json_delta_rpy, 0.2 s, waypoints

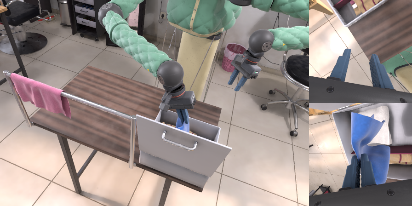R 765 385 1024, -12 40 -91, 26 -87 -42, 5. L 487 457 1071, 17 -9 -98, -49 -87 0, 36. Camera 1330 587 1653, -62 -38 -69, -60 80 10

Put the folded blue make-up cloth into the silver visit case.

{"right": {"position": {"x": -2.1, "y": 11.2, "z": -2.5}, "rotation": {"roll": 0.5, "pitch": -0.2, "yaw": 0.0}, "grip": 0.05}, "left": {"position": {"x": 0.1, "y": 0.1, "z": -0.1}}}
